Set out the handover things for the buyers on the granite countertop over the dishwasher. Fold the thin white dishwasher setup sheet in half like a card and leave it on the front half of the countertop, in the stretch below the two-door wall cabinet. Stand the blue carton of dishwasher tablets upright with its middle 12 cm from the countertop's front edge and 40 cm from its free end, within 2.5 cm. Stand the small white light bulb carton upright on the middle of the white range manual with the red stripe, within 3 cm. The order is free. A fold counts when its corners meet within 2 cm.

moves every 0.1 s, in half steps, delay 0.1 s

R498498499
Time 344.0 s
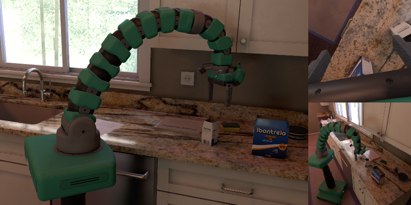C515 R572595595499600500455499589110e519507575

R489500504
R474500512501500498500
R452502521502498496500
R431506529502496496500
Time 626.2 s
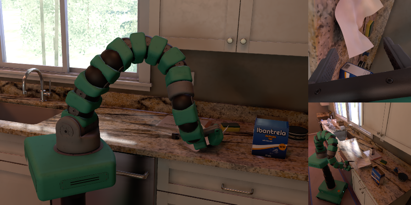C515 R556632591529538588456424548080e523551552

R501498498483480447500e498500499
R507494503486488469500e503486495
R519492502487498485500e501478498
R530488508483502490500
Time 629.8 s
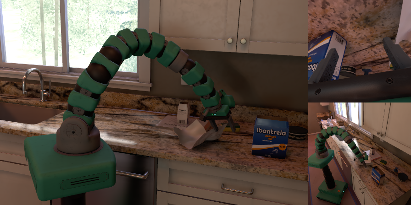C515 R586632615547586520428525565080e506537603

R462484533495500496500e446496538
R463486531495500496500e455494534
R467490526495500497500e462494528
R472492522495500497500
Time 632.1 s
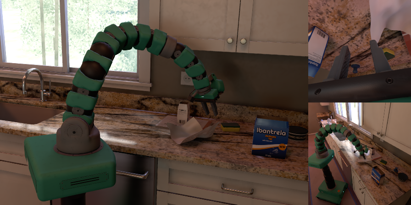C515 R570617631534592520429510570036e494529610

R430512566495514524500
R442508556497512521500
R454506545497508516500
R469504532499506511500
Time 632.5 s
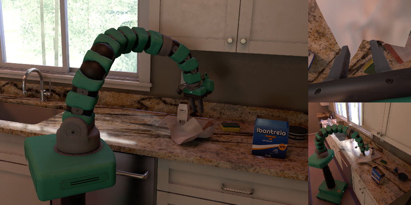C515 R557619645521597513436503577036e492532615

R484500515501504507500
hold
hold
hold
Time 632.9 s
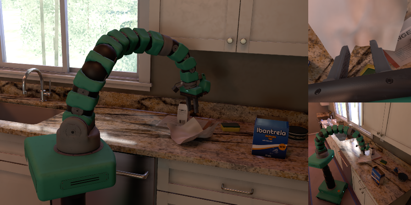C515 R554620648517598512437501578036e493532615

R499512502499502502500
R500528504497504505500e528500511
R502548505494506508500e542508514
R497566505493506510500e547534514
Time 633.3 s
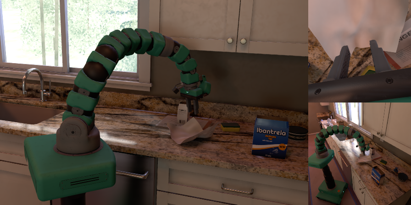C515 R554624649514598511439500579036e498533617

R501570507493506510500e549548508
R502574505492508512500e556558503
R501578507492510512500e556568498
R503572508493510510500
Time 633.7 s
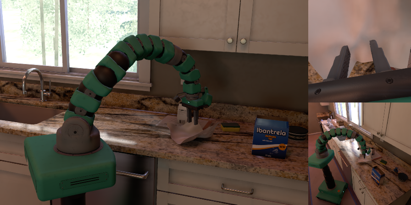C515 R555641650506600503444501583036e510545617

R502564505496506509500
R499552506499504506500
R496536503
R497526501
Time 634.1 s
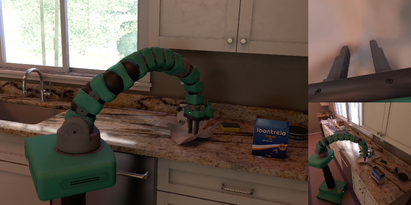C515 R555654652500600499447500585036e518555618

R502520501
R499516502
R499510502
hold
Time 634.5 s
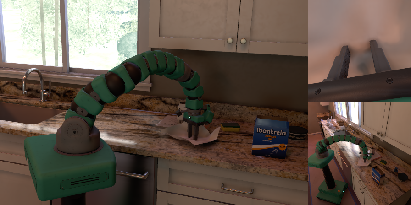C515 R555658652500600500447500585036e518558618

hold
hold
hold
hold
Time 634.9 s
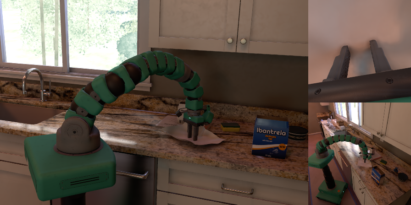C515 R555659652500600500447500585036e519558618

hold
hold
R498502495500506500500
R501502489500514500500
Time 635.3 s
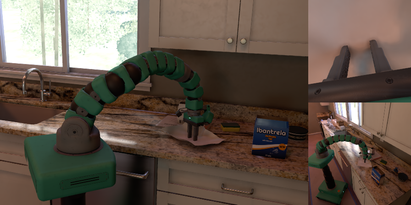C515 R555659652500600500448500585036e518558618

R502502481498520499500
R502502477498526499500
R501502474500528500500
R504502473499530502500
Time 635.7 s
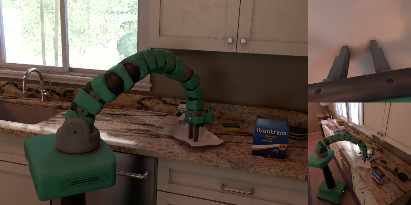C515 R556659648501600500463500593036e518556617

R505502471497532501500
R504502473498532499500
R503502475500530500500
R502502477500530500500
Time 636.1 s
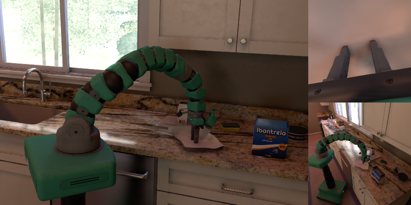C515 R557658643500600500485500599036e519553616

R502502477498532499500
R503502479497532501500
R505502485499532502500
R504502487500534500500
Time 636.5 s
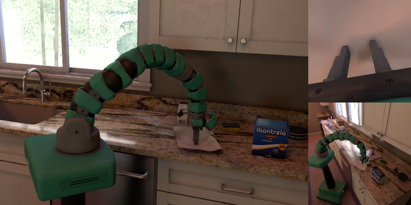C515 R558658639500600500509500600036e520552615

R503502488498534499500
R506502487498534499500
R506502487500534500500
R506502487500534500500
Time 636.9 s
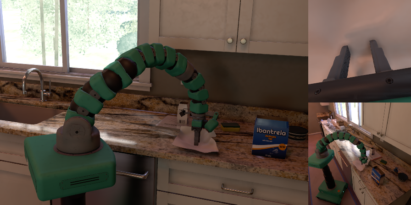C515 R559658636500600500534500594036e521551614

R506502487498534499500
R504502487498534499500
R504502487500534500500
R506502487499534502500
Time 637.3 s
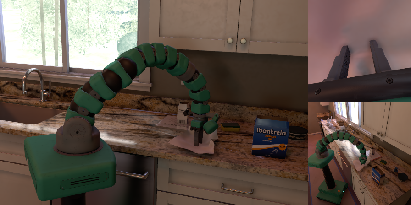C515 R560658634500600500556500583036e522551613

R506502487499534502500
R504502487500534500500
R504502487498534499500
R505502489498534499500
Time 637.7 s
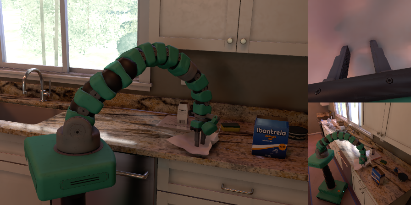C515 R562658631500600500575500566036e523551611

R505502489500534500500
R505502489499534502500
R506502492499534502500
R506502492500534500500
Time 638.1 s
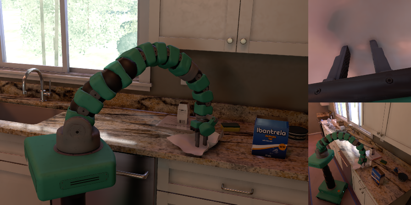C515 R563658629499600500589501545036e525550610

R504502491500534500500
R504502491500534500500
R506502492497534501500
R506502492497534501500
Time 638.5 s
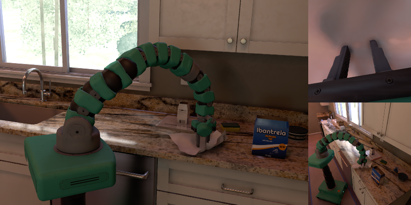C515 R564658628500600500598500521036e526551609

R506502492500534500500
R505502489500534500500
R504502491500534500500
R503502493499534502500
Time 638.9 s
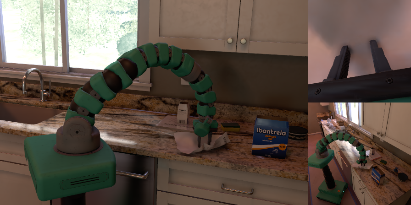C515 R566659626500600500600500496036e527550607

R504502491499532502500
R506502492500528500500
R503502493500522500500
R500502496500516500500
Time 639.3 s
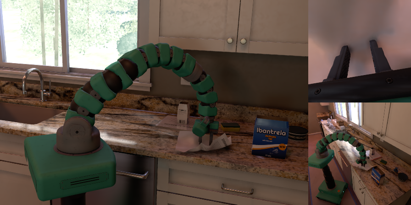C515 R567659625500600500597500476036e528551606

R499502497
hold
hold
hold
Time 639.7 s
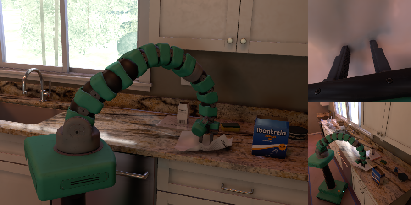C515 R568659625500600500595500469036e528550606

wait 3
R499498497
R499484497
R498464499
R498438499
R500418500
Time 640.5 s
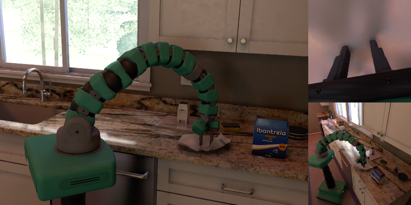C515 R567654625500600500595500469036e526545606

R500402500
R501398498497498501500
R511400496494488499500
R520410494490478497500
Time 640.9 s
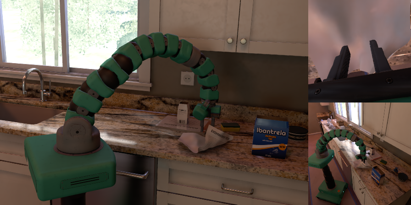C515 R568633624500600499596500471036e522532604

R529434494487472494500
R533458491486470493500e505508498
R534468494485466495500e510516498
R535472492486466493500
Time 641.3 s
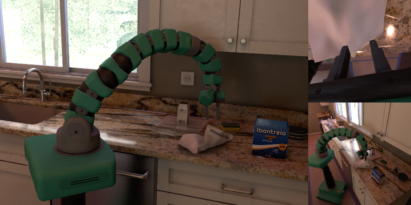C515 R574621623505600491599494488036e522531603

R534470494486468493500
R536468495486468491500
R535472492486466493500
R534472494487466494500
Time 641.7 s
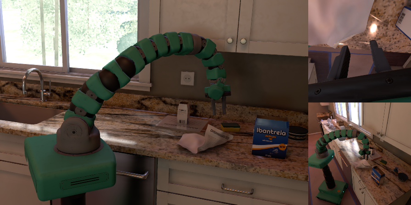C515 R583615622514597482598489517036e524533603

R537470493488468492500
R537474493486468491500
R538476496486466491500
R540482490486468493500
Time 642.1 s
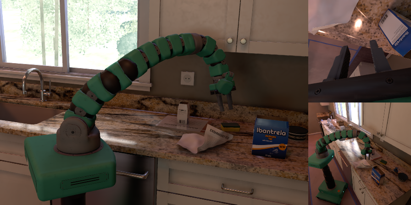C515 R591609621524594477590488543036e526536603

R542488491486468491500
R543492494486468491500e510522494
R544496492486468491500e511524492
R545500490486466491500e507520490
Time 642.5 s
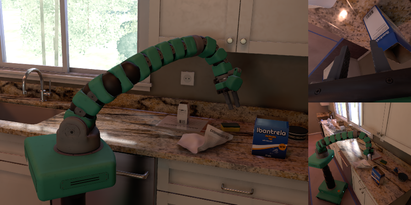C515 R600607619535590474576489564036e529540601

R546498491486466491500
R546498493486466491500
R546500496486468491500
R545500495486468491500
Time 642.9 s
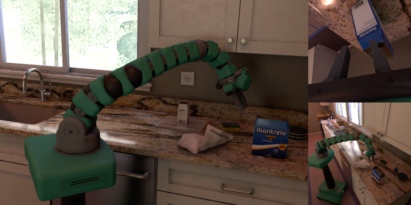C515 R610607618546585474557494582036e531544600

R540500495488470492500
R536500495490474493500
R527498495494480495500
R518498500495486496500
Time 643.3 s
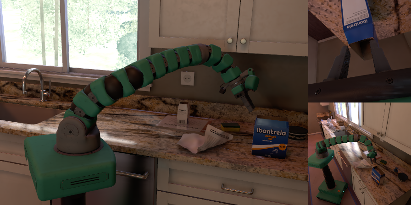C515 R619608616554581477539500592036e533547598

R506496501
R500498500
R499498497501500498500
hold
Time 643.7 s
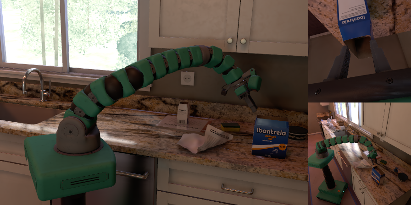C515 R621608616556580478535501594036e533547598

R499500497500500500540
R507510495499498497540
R518524491499498493540
R528542487497496488540
